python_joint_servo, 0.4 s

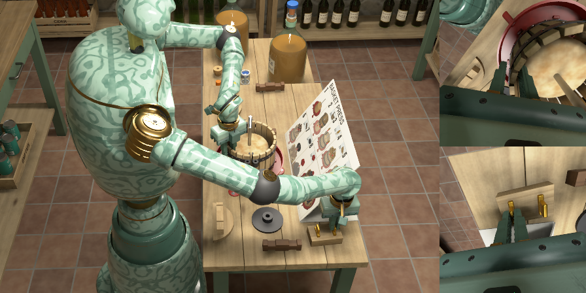R joints 74 29 -90 47 -120 82 90, 585 -300 60, 0 1 -100, -100 7 0, 7. L joints 83 11 -102 115 103 -100 70, 308 -5 152, 1 0 -100, 92 39 1, 22. Torso joints 362. Base. Camera 69 -1198 1366, 12 70 -70, 98 -18 -1
right.servo_j([1.288, 0.501, -1.572, 0.829, -2.102, 1.426, 1.579])
right.gripper.move(0.007)
left.servo_j([1.446, 0.198, -1.779, 2.008, 1.790, -1.740, 1.214])
left.gripper.move(0.022)
torso.move(0.362)
base.move(0.000, 0.000, 0.000)

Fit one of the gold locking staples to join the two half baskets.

right.servo_j([1.332, 0.541, -1.582, 0.909, -2.111, 1.473, 1.600])
right.gripper.move(0.000)
left.servo_j([1.507, 0.196, -1.758, 2.036, 1.861, -1.753, 1.237])
